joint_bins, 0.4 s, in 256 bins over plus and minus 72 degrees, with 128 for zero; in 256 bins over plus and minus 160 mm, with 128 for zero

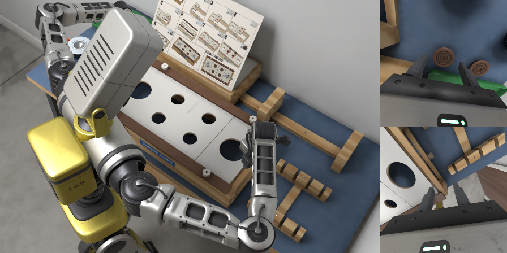R joints 90 59 -85 111 -89 95 53, 414 -253 1032, 0 0 -100, -1 -100 0, 45. L joints 84 80 -104 81 -88 71 -157, 388 529 898, -1 0 -100, -37 93 0, 76. Torso joints 462. Base. Camera -150 -693 2208, 34 47 -81, 84 -55 3

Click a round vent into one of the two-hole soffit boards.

127 128 129 127 128 128 52 105 127 128 128 127 128 127 128 177 128 128 128 128
